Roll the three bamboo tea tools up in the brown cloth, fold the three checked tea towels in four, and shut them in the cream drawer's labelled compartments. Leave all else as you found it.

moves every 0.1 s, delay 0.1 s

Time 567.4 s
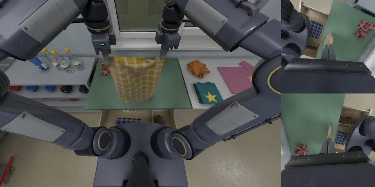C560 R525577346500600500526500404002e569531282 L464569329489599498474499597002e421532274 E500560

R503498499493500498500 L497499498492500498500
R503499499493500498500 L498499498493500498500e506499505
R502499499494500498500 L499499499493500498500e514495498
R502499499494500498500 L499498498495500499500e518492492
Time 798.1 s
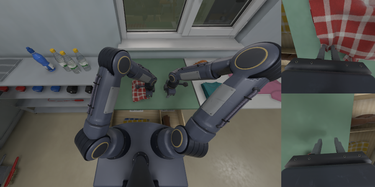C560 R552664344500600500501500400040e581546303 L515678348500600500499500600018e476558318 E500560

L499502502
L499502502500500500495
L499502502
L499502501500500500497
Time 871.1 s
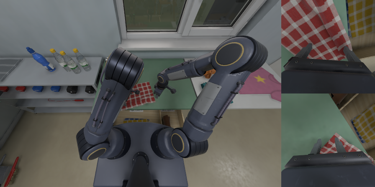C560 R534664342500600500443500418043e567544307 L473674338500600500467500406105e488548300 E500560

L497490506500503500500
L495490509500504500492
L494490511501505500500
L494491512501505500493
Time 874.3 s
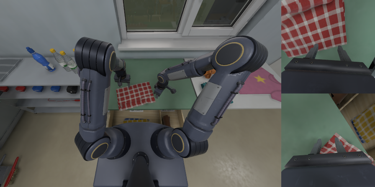C560 R535664342500600500443500418043e567544307 L466662362500600499401500512064e468545308 E500560

L500499505500527499500
L501499505500528499495
L501499505501528500500
L501499504501528500500
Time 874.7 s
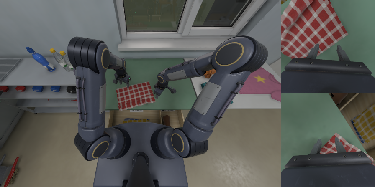C560 R535664342500600500443500418043e567544307 L466662364500600499414501551059e462546310 E500560

L501499504500527500500
L500500504500526500496e494503505
L501500504500524500500
L501500503500522500495
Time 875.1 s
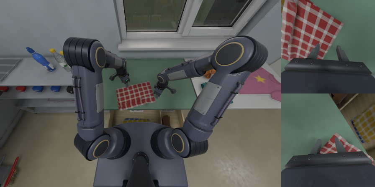C560 R535664342500600500443500418043e567544307 L466662367500600500441500581055e458547312 E500560

L500499502500520500500
L500499502500517500500
L501499501500513500500
L500500501500510500500
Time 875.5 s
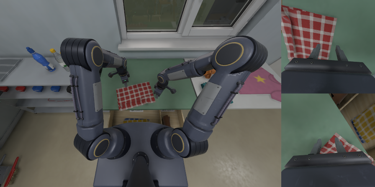C560 R535664342500600500443500418043e567544307 L467662368500600499466500594050e455548313 E500560

L500499500501506500500
hold
L500499499500500500500
hold
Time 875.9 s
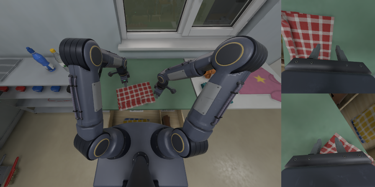C560 R535664342500600500443500418043e567544307 L467662368500600500473500596050e454548314 E500560

hold
hold
R498500498501501500500 L501500500500503500500
R496500497501503500500 L502501501500507500500
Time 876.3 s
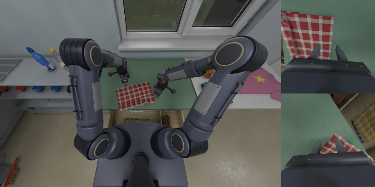C560 R534664342500600500443500418043e567544307 L467662368500600500474500596050e454548314 E500560

R494500496500505500500 L503501501500510500500
R492500495500505501500 L504501502500512500494
R491500494501506501500 L504501503500514500500
R490499493501507501500 L505501503501516500500
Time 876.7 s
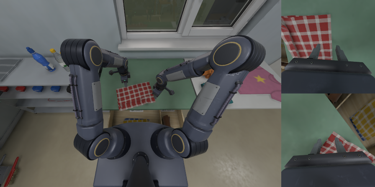C560 R532664341499600500437500422043e565543307 L468663369499600499490501599050e454549315 E500560

R489499493501508500500 L505501503501518500500
R489500493501508500500 L505502504500518500500
R488501492501508501500 L506503504500518500500
R487501492500508501500 L506503503500519500500
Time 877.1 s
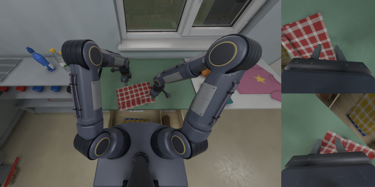C560 R527665338499600502429500430043e561542306 L470664372499600500516500599044e452551317 E500560

R487500493501509501500 L506502502500519500500
R487500493501509501500 L506502503500518499500
R487500493501508501500 L506502503500517499500
R486501493501507501500 L505503502500516500500
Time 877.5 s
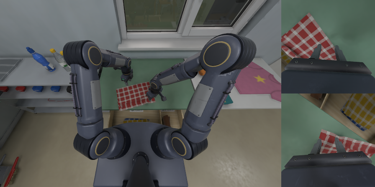C560 R521665335497600503420500440043e556541306 L473665373500600500543500590044e451553319 E500560

R487501494501507500500 L505503501500515500500
R487501495501507500500 L504503501500514500500
R485502496501506501500 L505503501500515500500e502505504
R484503496501506501500 L505504501500516500500
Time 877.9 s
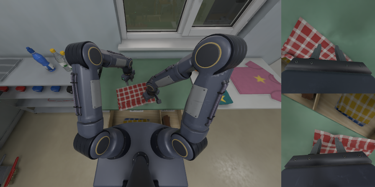C560 R516666333497600505414500449043e550540305 L475666374500600499562501578044e450555321 E500560

R483503496501507501500 L505505501500515499500
R482504495501507501500 L505505501499515499500
R481505495501507500500e482504503 L505505501499515499500
R480506496501507500500e480505502 L505505501499516499500
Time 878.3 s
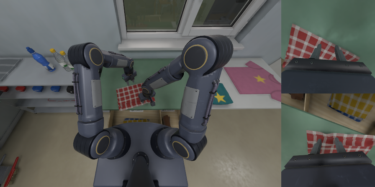C560 R508668331497600507409500458043e543541305 L478669375501600498579501561044e450558323 E500560

R481506496501506501500e478504500 L504506501499515499500
R482506496501506501500e478504499 L505505501499514500500
R482505496501506500500e479504499 L505505500500513500500
R484505496501506500500 L505505500500512499500
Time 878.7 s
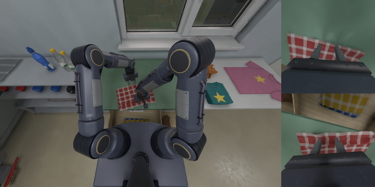C560 R500670330497600508406500467043e533542305 L480671376501600497591501542044e449561326 E500560

R486505496501505501500 L503504500499510499500
R487504497501504501500 L502503500499508500500
R490503498501503500500 L503502500500507500500
R493502498501502500500 L502501500500505500500
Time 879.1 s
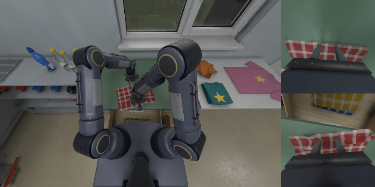C560 R494672329497599510403500474043e526544304 L481673376501600495596500529044e449564327 E500560

R496501498 L501500499500503500500
L501500499
hold
hold
hold
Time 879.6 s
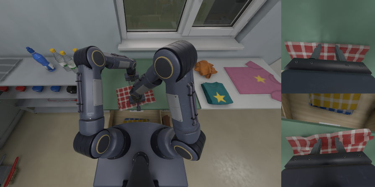C560 R492673328497599510403500475043e523544303 L481674376501600495597500525044e449565328 E500560

hold
hold
L501498499
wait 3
R500501500 L500501499
R501503500 L500503499
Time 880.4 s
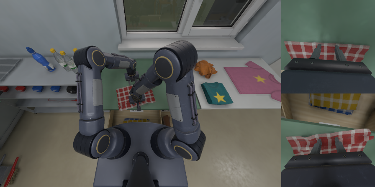C560 R492673328497599510403500475043e523544303 L482673376501600495597500525044e449564328 E500560

R501505500 L500505500
R501506499 L500505500
R502507500 L500506500
R502507500 L500506499
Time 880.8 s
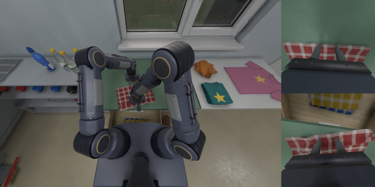C560 R492675329497599510403500475043e522546304 L482675376501600495597500525044e449566329 E500560

R501506500 L500506499
R501506499 L500505499
R501504499 L500503500
R501503499 L500502500
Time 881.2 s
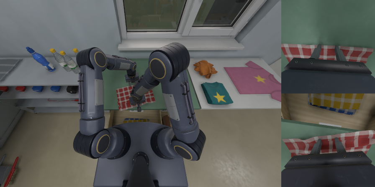C560 R493678329497599510403500475043e520548305 L482678376501600495597500525044e449567330 E500560

hold
hold
R501503500500500500493 L500502499500500500492
hold
